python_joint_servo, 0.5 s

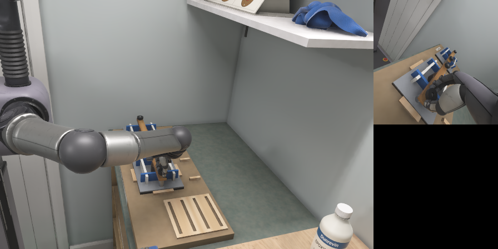R joints 118 58 52 100 138 59 108, 457 -155 96, 0 -1 -100, -3 100 -1, 23, tips 11 21 105, 20 56 106, 5 56 105, -8 36 47. Torso joints 730. Base. Camera 235 -926 679, 32 84 -45, 95 -31 9
arm.servo_j([2.067, 1.020, 0.901, 1.738, 2.414, 1.021, 1.881])
arm.gripper.move(0.023)
arm.move_thumb(0.011, 0.021, 0.105)
arm.move_index(0.020, 0.056, 0.106)
arm.move_middle(0.005, 0.056, 0.105)
arm.move_ring(-0.008, 0.036, 0.047)
torso.move(0.730)
base.move(0.000, 0.000, 0.000)

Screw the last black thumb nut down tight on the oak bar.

arm.servo_j([1.879, 0.640, 1.039, 1.346, 2.391, 1.722, 0.859])
arm.gripper.move(0.035)
arm.move_thumb(0.012, 0.015, 0.105)
arm.move_index(0.020, 0.064, 0.105)
arm.move_middle(0.005, 0.064, 0.105)
arm.move_ring(-0.008, 0.035, 0.051)
